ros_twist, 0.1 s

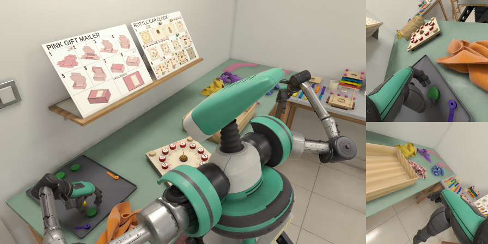R 223 -587 207, 1 2 -100, 65 -76 -1, 96, tips 15 -12 123, 21 106 124, 4 106 125, -13 107 122, -28 104 102. L 438 368 43, 0 -2 -100, -15 99 -2, 36, tips 15 -21 124, 24 -72 125, 7 -73 125, -10 -40 66, -22 -39 60. Base. Camera -239 528 824, 61 -57 -55, -68 -73 1

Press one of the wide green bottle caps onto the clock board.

right_twist: {linear: {x: 0.000, y: 0.000, z: 0.000}, angular: {x: 0.00, y: 0.00, z: 0.00}}
right_gripper: {position: 0.096}
right_thumb: {thumb_x: 0.000, thumb_y: 0.000, thumb_z: 0.000}
right_index: {index_x: 0.000, index_y: 0.000, index_z: 0.000}
right_middle: {middle_x: 0.000, middle_y: 0.000, middle_z: 0.000}
right_ring: {ring_x: 0.000, ring_y: 0.000, ring_z: 0.000}
right_little: {little_x: 0.000, little_y: 0.000, little_z: 0.000}
left_twist: {linear: {x: 0.005, y: 0.008, z: -0.038}, angular: {x: 0.08, y: -0.05, z: 0.07}}
left_gripper: {position: 0.045}
left_thumb: {thumb_x: 0.000, thumb_y: 0.000, thumb_z: 0.000}
left_index: {index_x: 0.000, index_y: 0.000, index_z: 0.000}
left_middle: {middle_x: 0.000, middle_y: 0.000, middle_z: 0.000}
left_ring: {ring_x: 0.000, ring_y: 0.000, ring_z: 0.000}
left_little: {little_x: 0.000, little_y: 0.000, little_z: 0.000}
cmd_vel: {linear: {x: 0.000, y: 0.000}, angular: {z: 0.00}}
